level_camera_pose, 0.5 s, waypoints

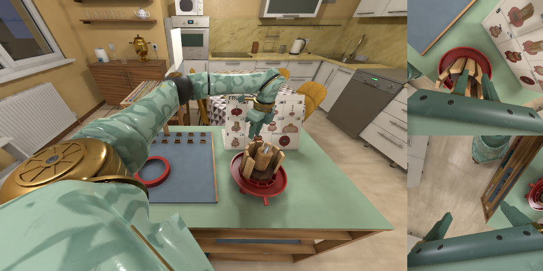R 413 186 -91, 0 100 0, -65 0 76, 110. L 211 358 438, 0 100 1, 78 -1 62, 30. Base. Head 50 40. Camera 564, 0 64 77, 100 0 0
R603546227500600500435500576110 L553590360500600501578499562030 B500500500 E500500

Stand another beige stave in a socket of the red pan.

L508593382499600501551500586030
